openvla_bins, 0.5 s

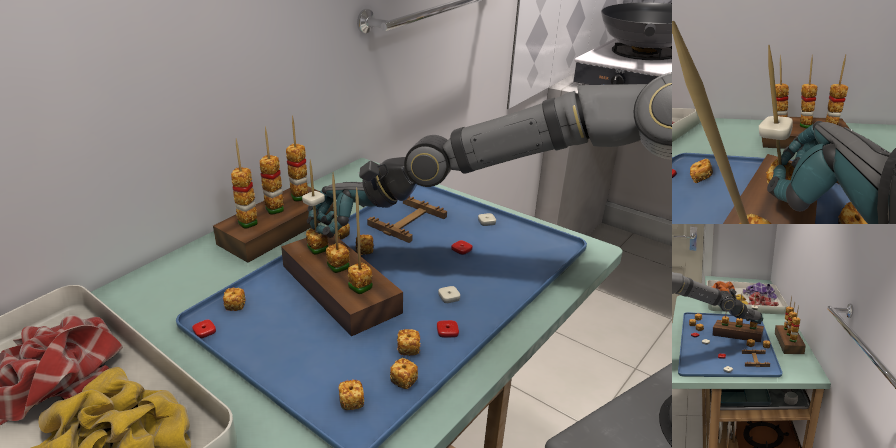R -34 13 961, -57 82 6, -52 -42 75, 0, tips 15 29 90, 16 44 91, 6 36 61. Base. Camera 578, -5 -86 -51

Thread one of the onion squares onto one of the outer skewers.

148 100 126 128 128 128 25 128 125 128 127 135 128 128 128 129 128 128 128
